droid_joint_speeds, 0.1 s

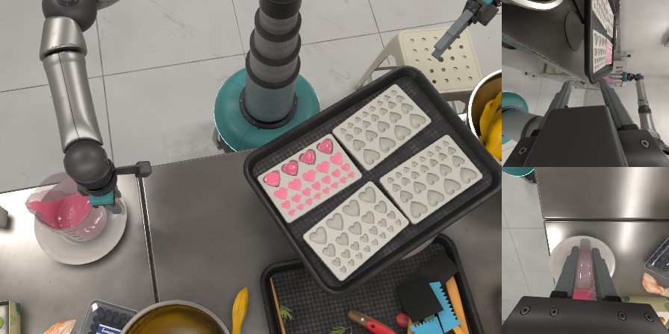R joints 97 63 -110 69 -82 78 -81, 440 -436 120, 0 1 -100, 100 -9 0, 22. L joints 121 136 -127 119 131 -66 9, 243 293 176, 53 -76 -37, 22 -30 93, 50. Torso joints 300. Camera 800 -256 1198, -33 9 -94, 19 98 2

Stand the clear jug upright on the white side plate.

[-0.07, -0.01, -0.01, -0.04, 0.01, -0.07, -0.03, 1.00, 0.00, 0.00, 0.00, 0.00, 0.00, 0.00, 0.00, 0.38, 0.000]
